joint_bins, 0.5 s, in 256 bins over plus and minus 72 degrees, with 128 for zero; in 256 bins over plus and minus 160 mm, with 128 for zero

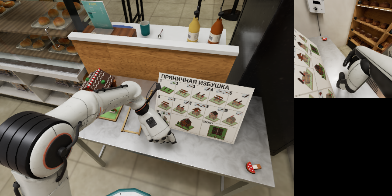R joints 21 22 112 -66 82 147, 448 -336 86, 17 -37 -91, -94 -35 -3, 14, tips 24 41 154, 25 92 156, 9 61 105, -14 57 94, -30 56 85. Torso joints 528. Base. Camera 95 -279 837, 60 5 -80, -3 -100 -9

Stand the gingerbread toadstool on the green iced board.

153 142 108 128 134 111 26 128 128 128 128 128 128 128 128 128 128 128 128 128 128 128 128 128 128 128
